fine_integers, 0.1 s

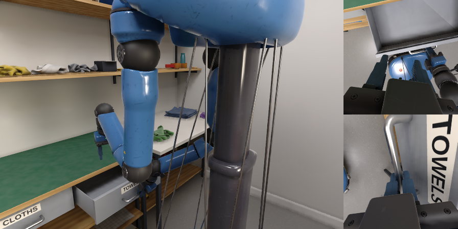R 387 -31 685, 51 1 -86, 86 3 51, 12. L 440 121 951, 18 -9 -98, -35 -94 3, 50. Base. Camera -368 606 1383, 63 -74 -25, -76 -65 1
38742,-3075,68493,18926,19500,5219,1179,43961,12055,95147,30189,-5377,2922,5015,0,0,0

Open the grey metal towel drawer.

37860,-3092,68568,19010,19553,5203,16,43834,12090,95216,30187,-5376,2945,5015,-1,5,0
